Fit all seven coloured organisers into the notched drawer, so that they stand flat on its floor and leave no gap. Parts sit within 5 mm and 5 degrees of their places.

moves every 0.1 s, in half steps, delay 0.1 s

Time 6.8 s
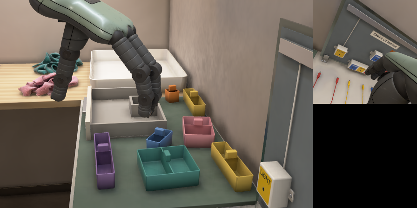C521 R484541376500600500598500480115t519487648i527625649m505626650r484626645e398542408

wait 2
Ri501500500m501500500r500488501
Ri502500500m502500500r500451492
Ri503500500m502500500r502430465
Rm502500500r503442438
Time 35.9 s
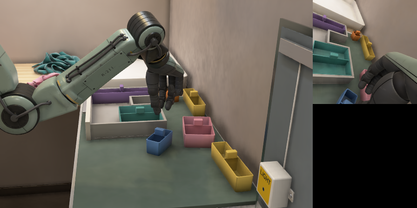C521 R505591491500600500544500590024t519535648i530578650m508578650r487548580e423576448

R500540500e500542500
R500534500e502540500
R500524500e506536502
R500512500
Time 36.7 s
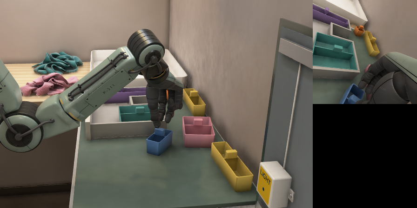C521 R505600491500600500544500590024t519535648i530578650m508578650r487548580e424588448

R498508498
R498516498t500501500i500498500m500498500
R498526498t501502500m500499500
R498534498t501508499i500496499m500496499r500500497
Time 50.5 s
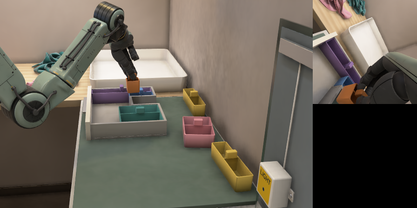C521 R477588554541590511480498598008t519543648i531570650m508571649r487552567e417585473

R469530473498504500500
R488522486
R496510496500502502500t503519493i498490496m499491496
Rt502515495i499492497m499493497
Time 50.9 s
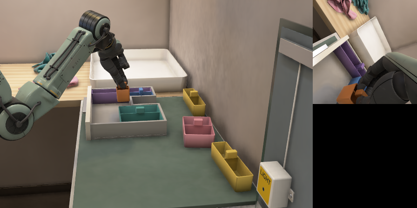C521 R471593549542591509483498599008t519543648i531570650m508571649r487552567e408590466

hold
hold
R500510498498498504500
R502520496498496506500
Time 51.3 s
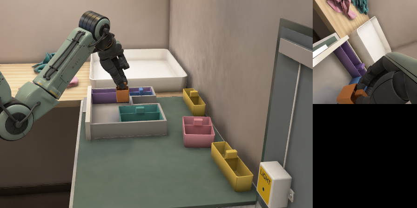C521 R471593549541591509483498599009t520543648i531570650m508571650r487552567e408590466

R502526498500498504500
R502530498
R504534496
R508534492
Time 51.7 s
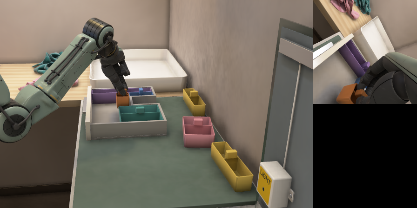C521 R472599548538592509482498598009t520543648i531570650m508571650r487552567e407591464

R508530492
R506524494
R504518498
R500510500
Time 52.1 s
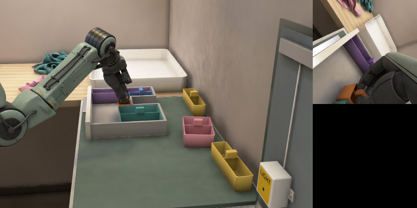C521 R473606547538592509482498598009t520543648i531571650m508571650r487552567e405592462

R500504500
Rt502516495m500492497
hold
Rt503518494i498490497m499491496
Rt502515495i498492497m499493497
Rt501505499i499497499m500498499
Rt500499500i501500500m501500500
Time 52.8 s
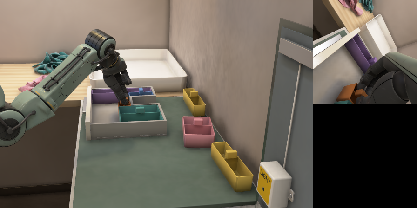C521 R473606547538592509482498598010t520542649i531571650m508571650r487552567e405592461

Ri501501500m500501500
Rt500499500i500501500m500501500
Rt500499500i500502500m500501500
Rt500498500i500503500m500502500
hold
R500500500t500498500i500503500
R500490500t500493500i500507501m500504500r500499502
R502478498t500493500i500508501r500498506
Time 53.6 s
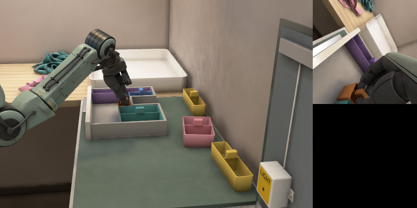C521 R473606547538592509482498598016t519539648i531574649m508574650r487552567e405592461

R510460490t500496500i500504500r500497508
R521452475i500499500r500498508
R539466457t500501500r500499506
R555486441r500500504
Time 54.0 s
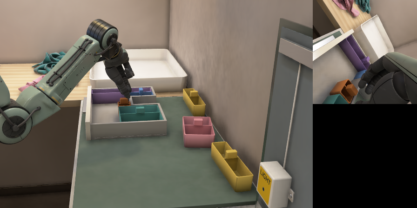C521 R476598543539592509482498598025t519534648i531579650m509578650r487548576e408591463

R564498428500498500500
R568500422
R568500420498500498500
R568498422498500498500
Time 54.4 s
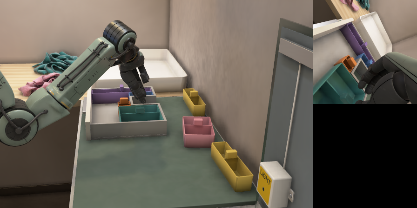C521 R490597527539592510481497598024t519535648i531578650m509578650r487549579e414590459

R568500422
R570500422
R570500420498500498500
R568500420
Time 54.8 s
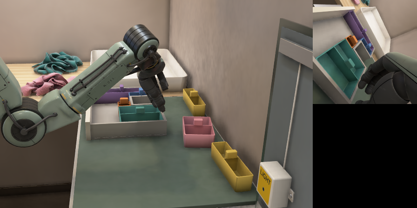C521 R506597510539592510480498598024t519535648i531578650m509578650r487549579e422588454

R568500422
R568498422498500498500
R568500422
R568500422498498498500
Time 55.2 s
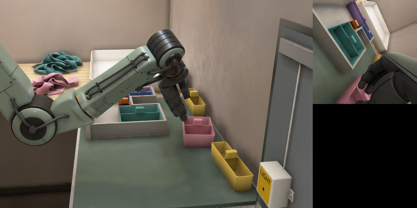C521 R521597493540591509480499598024t519535648i531578650m509578650r487549579e432583448

R568498422
R570498422
R568500422
R566500424498500498500
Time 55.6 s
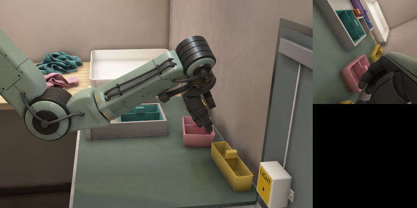C521 R536597475540591510479499598024t519535648i531578650m509578650r487549579e444576442

R558504433
R547510445
R529516465
R516518484
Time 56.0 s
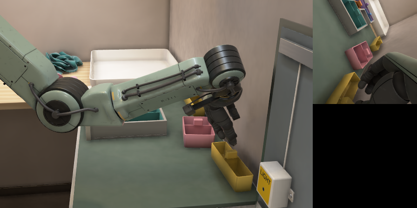C521 R548599461541591509479500598024t519535648i531578650m509578650r487549579e453568435

R506512496
hold
hold
hold
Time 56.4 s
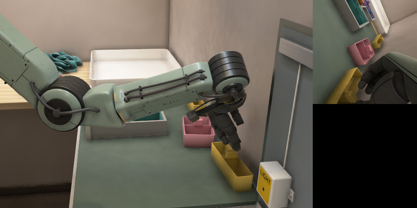C521 R550601460541591509479500598024t519535648i531578650m509578650r487549579e454567434

R498506500
R498514500t500501500i500498500m500498500
R498526498500500498500t500502500
R498534498t501508499i499496499m499496499r500500498
R498528498t500502500i500498500m500497500r500500501
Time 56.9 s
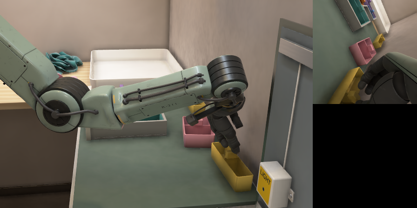C521 R549604460541591509479500598022t520536648i531576650m508576650r487549579e453568434

R500516500t500503500i500496500m500495500r500500501
R500508500t499497501
Ri500495500m500495500
Ri500495500m499500500
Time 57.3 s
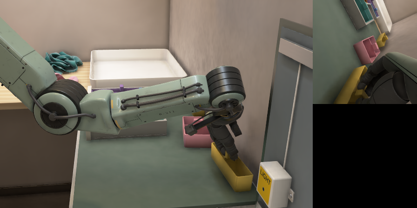C521 R549608460542590509479500598014t520539648i531572650m508571650r487549580e452569434

R500500500t500499500i500495500m500501500
Ri500495500
Rt501510498i499497499m500495499r500500499
Rt502519495i498494497m499491497r500500496
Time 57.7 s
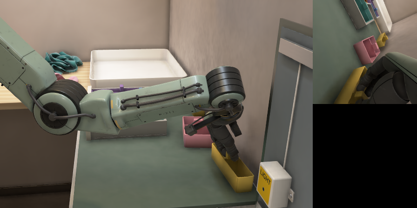C521 R549608460542590509479500598014t519536649i531567650m508571650r487549580e452569434

R500490500t503526492i498491496m499489495
R498474502t502523492i498490495r500500496
R492442506i498488495m500489495r500500497
R482418512r500500497
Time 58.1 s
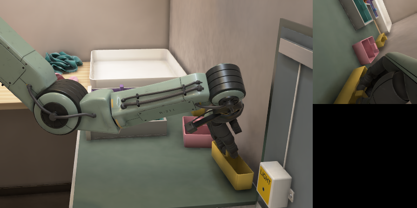C521 R549606460542590509479500598009t519540648i531568650m508568649r487549576e452569434

R463414531r500500497
R441430547r500501497
R425458560500502502500
R418484568r500501497
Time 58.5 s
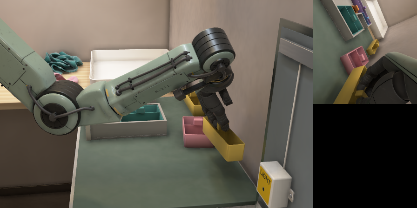C521 R541589466542590508479501598008t519541648i531568649m509568649r487549572e450571437

R414498570
R414500570502500502500
R416502570r500501498
R416502570
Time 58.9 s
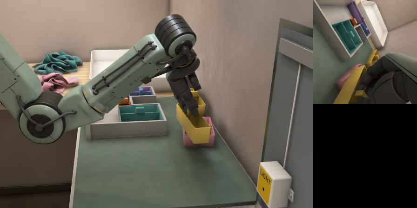C521 R523587481542590508480501598008t519541648i531568649m509568649r487550569e438580444

R414502570502502500500
R414500568
R414500568
R416500568
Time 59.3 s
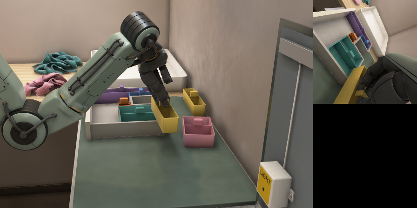C521 R504587496542590508482500598008t519541648i531568649m509568649r487551567e425587449

R416502568502500502500
R416500568
R416500568
R418500568
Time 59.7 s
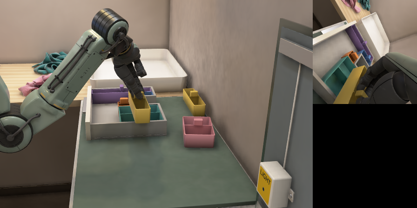C521 R485587511542590508482499598008t519541648i531568649m509568649r487551567e413591453

R420500566500502502500
R425502562
R441514545502500500500
R461526529
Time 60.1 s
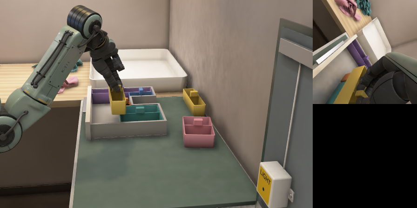C521 R468587526542591507483500599008t519541648i531568649m509568649r487551567e404593456

R480530514
R496524504
R502514500
hold
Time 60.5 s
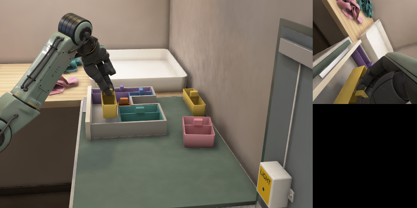C521 R462593530542590508483499599008t519541648i531568649m509568649r487551567e398595454

hold
hold
R500498502502502498500
R502498504502504496500
R502508502
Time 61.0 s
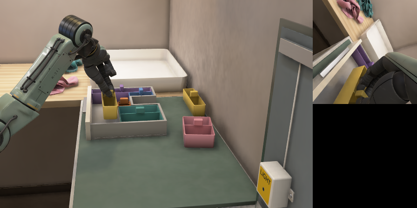C521 R462594530542590508484498599008t519541648i531568649m509568649r487551567e397595453

R500520500
R500526500
R500528500
R504532496t503521493i497489496m498488494r500501500
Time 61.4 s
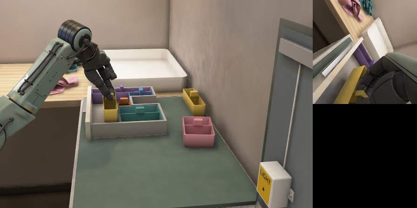C521 R463597531543590508485499599008t519541648i531568649m509568649r487551567e395595452

R510536492
R510530494
R506522496
R502516498
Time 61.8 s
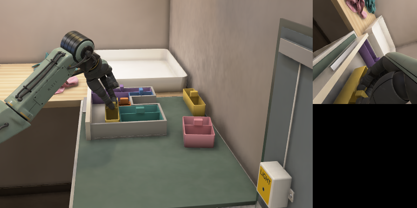C521 R464604530543590508485498599008t520540649i530568650m507568649r487552567e392596449

R502510500
R500506500500502500500
hold
hold
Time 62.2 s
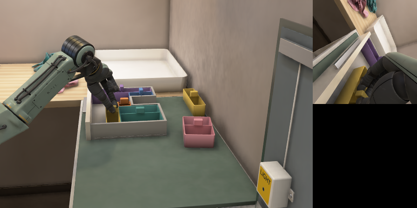C521 R465607530543590508485498599008t519541648i530568650m507568649r487552567e391596448

Rt502516495i499491497m500491496
Rt501506499i500497499m500497499
Rt500499500i500501500m500501500
hold
Rt500499500i499501500
Rm500501500
Rt500498500i500502500m500502500
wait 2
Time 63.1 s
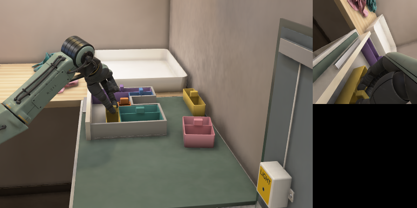C521 R465607529543590508485498599015t519537649i530571650m507571650r487552567e391596448

Rt501501500i500502500m500502500r500498504
R500498500t501501500i500503500m500503500r500498506
R500488500t501498500i500506500m501505500r500499506
R504474502t500497500r500499507
R514458508r500499506
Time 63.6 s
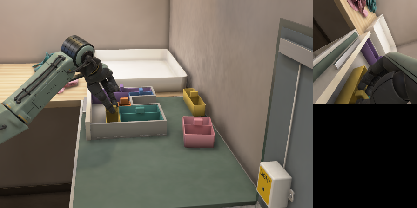C521 R465606529544590508485498599019t519537649i530575650m508575650r487550573e391596448

R526450517500500502500m500501500r500499505
R551466533
R573486544498500504500
R585496550498500506500
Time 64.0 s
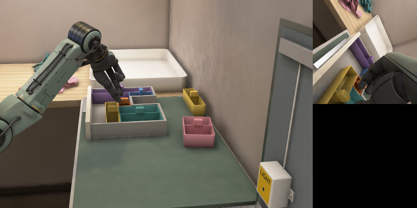C521 R471597533543590508485498599024t519535649i530578650m508577650r487549579e401594455

R589498554498500506500
R589500556500498504500
R589498556500498504500
R589498556500500504500
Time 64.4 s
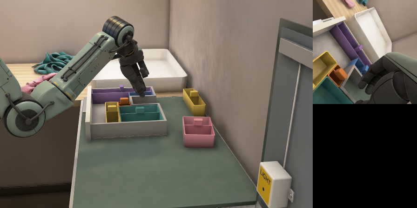C521 R490597545538592507485499599024t519535649i530578650m508577650r487549580e418586467

R589498556500500504500
R585500554500500504500
R581500550500500502500
R573500546500500502500
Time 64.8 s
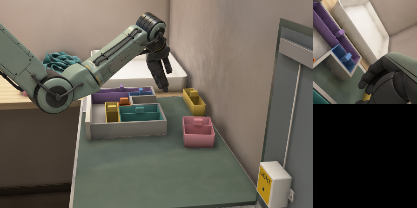C521 R509597557534594505485500599024t519535649i530578650m508577650r487549580e435574478

R565498540
R561500537502500502500
R555504533
R549506529500498500500
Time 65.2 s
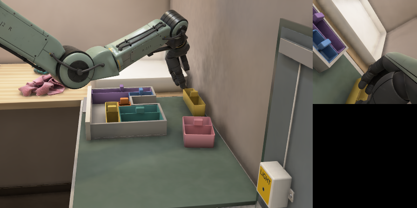C521 R524597567531595505485500599024t519535649i530578650m508577650r487549580e447560486

R543508527500498500500
R533512521
R518520512502500500500
R508518504
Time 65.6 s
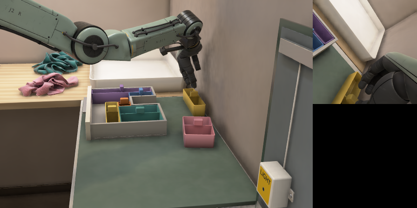C521 R533599572530595505484500599024t519535649i530578650m508577650r487549580e455546491

hold
hold
R500506500
R500514500t500502500i501498500m500499500
